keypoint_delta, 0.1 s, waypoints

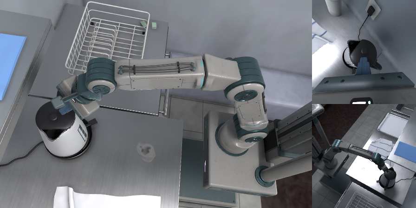R -181 665 303, -54 84 -3, -64 -38 67, 0. Camera 933, 13 88 45, 99 -14 0

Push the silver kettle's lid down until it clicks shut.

R502533482500498498500498498
